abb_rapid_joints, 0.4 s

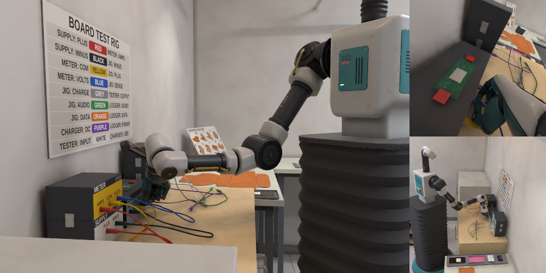R joints 29 6 64 -31 -98 127, 501 -397 902, 29 -11 -95, -59 -80 -8, 0, tips 16 36 107, 19 55 109, 7 45 62, -10 43 56, -22 41 51. Torso joints 449. Base. Camera 854 589 1198, -50 -86 -8, -87 50 -1
MoveAbsJ [29.0,5.9,64.2,-30.7,-98.2,126.6], vmax, fine, tool0;
g_MoveTo 0.0;
Set_thumb [16.0,36.2,106.6];
Set_index [18.5,54.7,109.1];
Set_middle [6.8,45.2,62.4];
Set_ring [-10.5,43.0,56.0];
Set_little [-21.7,41.4,51.1];
Set_torso [449.2];
Set_base [0.0,0.0,0.0];

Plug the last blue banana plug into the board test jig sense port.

MoveAbsJ [31.0,6.6,61.9,-29.1,-98.9,125.5], vmax, fine, tool0;
Set_thumb [20.9,56.7,93.8];
Set_index [23.5,35.3,94.7];
Set_middle [6.8,45.3,62.3];
Set_ring [-10.3,42.8,56.2];
Set_little [-21.9,41.4,51.5];
Set_base [0.0,-0.1,0.0];
